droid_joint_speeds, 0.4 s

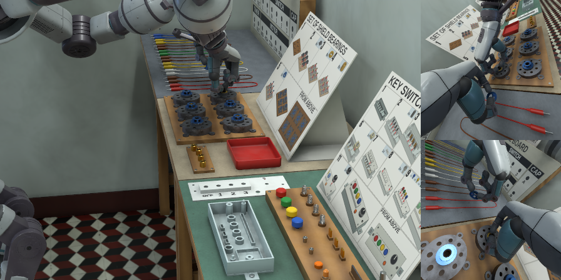R joints -37 137 44 114 53 -30 64, 714 -125 27, 0 0 -100, 86 51 0, 0, tips 25 42 133, 27 72 136, 9 54 84. L joints 77 26 -40 102 65 -83 -18, 728 5 62, 0 0 -100, -37 93 0, 6, tips 24 -38 134, 27 -74 136, 8 -55 82. Torso joints 388. Base. Camera -85 -1876 707, 36 84 -40, 92 -40 -1

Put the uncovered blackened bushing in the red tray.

[0.03, 0.00, -0.01, 0.01, 0.03, 0.00, -0.01, 1.00, 0.000, 0.000, 0.000, 0.000, 0.000, 0.000, 0.000, 0.002, -0.011, 0.00, 0.00, 0.00, 0.00, 0.00, 0.00, 0.00, 1.00, 0.000, 0.000, 0.000, 0.000, 0.000, 0.000, 0.000, 0.000, 0.000, 0.000, 0.000, 0.000, 0.000]
